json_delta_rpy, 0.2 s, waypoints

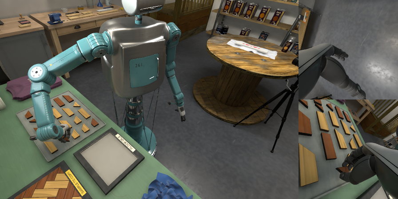R 151 -530 857, 0 -1 -100, -83 56 -1, 15, tips 15 31 124, 24 60 126, 6 61 125. L 152 391 576, -34 24 -91, -94 -1 34, 96, tips 15 12 123, 21 -106 124, 4 -106 125. Base. Camera 850 -471 1680, -61 44 -66, 54 84 7

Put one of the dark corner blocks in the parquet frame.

{"right": {"position": {"x": 44.7, "y": 17.6, "z": 12.0}, "rotation": {"roll": 0.5, "pitch": 0.2, "yaw": -8.5}, "grip": 0.00, "thumb": {"thumb_x": -0.2, "thumb_y": 5.8, "thumb_z": -1.1}, "index": {"index_x": -0.2, "index_y": -2.7, "index_z": -0.6}, "middle": {"middle_x": 0.0, "middle_y": -2.7, "middle_z": -0.9}}, "left": {"position": {"x": 0.2, "y": -0.1, "z": 0.0}}}
